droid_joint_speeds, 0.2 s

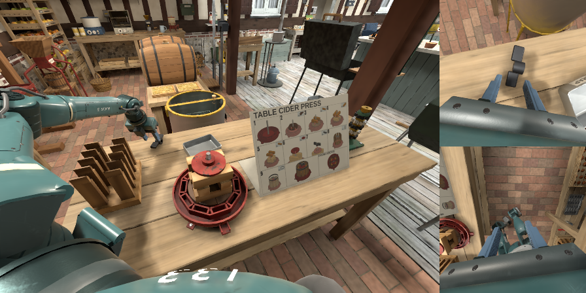R joints 134 63 -95 123 -53 108 -88, 297 -249 369, -1 -1 -100, -46 -89 1, 52. L joints 94 73 -119 67 -84 49 -162, 497 606 62, 31 12 -94, 40 -92 2, 46. Torso joints 394. Base. Head 29 40. Camera 104 41 531, 67 37 -64, 48 -88 0

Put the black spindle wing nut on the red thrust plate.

[0.00, 0.00, 0.00, 0.00, 0.00, 0.00, 0.00, 0.53, -0.12, -0.08, -0.05, -0.02, -0.10, -0.13, 0.09, 0.58, 0.000, 0.000, 0.000, 0.00, 0.00, 0.00]
